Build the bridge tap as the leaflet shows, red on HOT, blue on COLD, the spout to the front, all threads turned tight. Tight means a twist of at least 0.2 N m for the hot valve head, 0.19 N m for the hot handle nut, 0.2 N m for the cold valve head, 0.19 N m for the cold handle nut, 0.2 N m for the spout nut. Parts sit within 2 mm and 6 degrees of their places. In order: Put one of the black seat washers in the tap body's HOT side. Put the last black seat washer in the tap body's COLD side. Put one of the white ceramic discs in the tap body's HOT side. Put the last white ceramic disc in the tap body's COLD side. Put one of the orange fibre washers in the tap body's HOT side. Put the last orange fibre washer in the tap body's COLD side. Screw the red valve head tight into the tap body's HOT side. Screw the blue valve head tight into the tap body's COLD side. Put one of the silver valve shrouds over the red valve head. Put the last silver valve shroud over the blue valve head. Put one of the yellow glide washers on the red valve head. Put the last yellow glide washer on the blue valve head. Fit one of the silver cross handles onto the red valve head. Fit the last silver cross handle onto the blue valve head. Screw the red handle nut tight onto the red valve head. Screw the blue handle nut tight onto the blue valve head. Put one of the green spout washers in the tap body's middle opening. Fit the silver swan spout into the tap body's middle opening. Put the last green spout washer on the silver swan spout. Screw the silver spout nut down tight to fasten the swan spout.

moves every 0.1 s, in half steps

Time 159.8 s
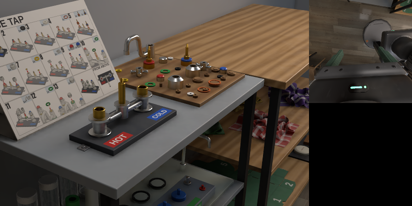C524 R593564460500600500538500593110e649470525

R501500502
B500500497
B501501490
B503503480
B505504470
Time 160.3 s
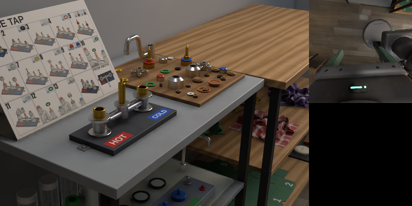C524 R590564462500600500541500591110e649470525

B506505461
B507506453
B508508445
B509509437
B510509431
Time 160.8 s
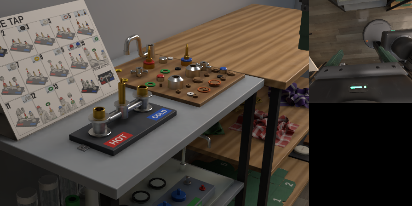C524 R575564476500600500559500581110e645470525

B511509427
B512509424
B512510421
B512510420
B512510420
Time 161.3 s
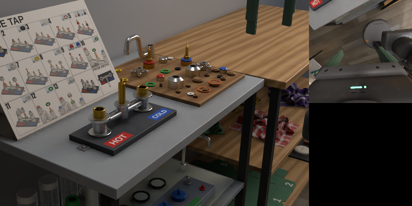C524 R559564501500600500580500560110e641470528

B511510421
B511510424
B511509428
B510508434
B509508440
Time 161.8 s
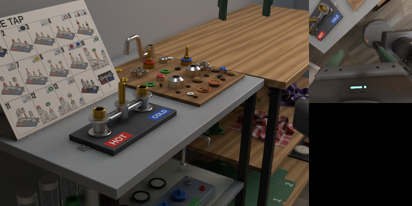C524 R551564528500600500593500536110e637470531

B507507447
B506506455
B505505464
B504504473
B503502482
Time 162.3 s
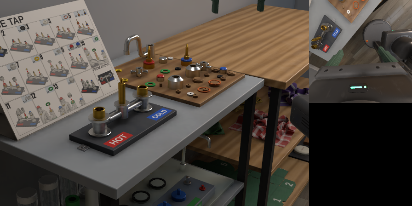C524 R550564542500600500598500522110e635470533

hold
hold
hold
hold
hold
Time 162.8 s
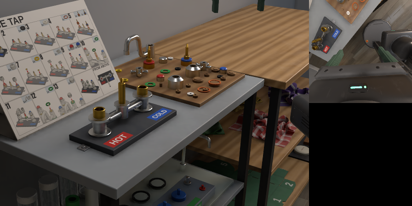C524 R550564543500600500598500521110e635470533

R495508523500496500500
R485518547500492500500
R477532566500486500500
R474546577500482500500
R474554584500480500500
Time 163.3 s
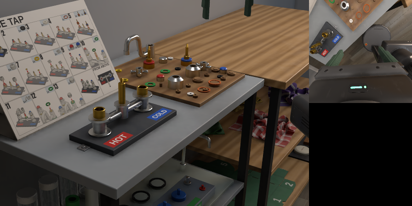C524 R545572558500600500595500533110e625470534

R474556584500480500500
R474556584501480502500
R473556582503480501460
R473558582503480501460
R473558582503480501460
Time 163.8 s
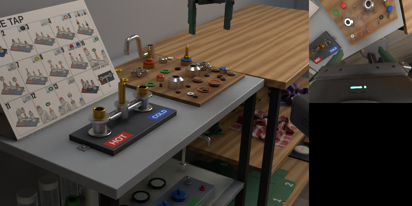C524 R538586578500600500588500548110e604474542

R473558582500480500500
R473556582500480500460
R475556581501480502460
R476556579503480501461
R474556579503480501500
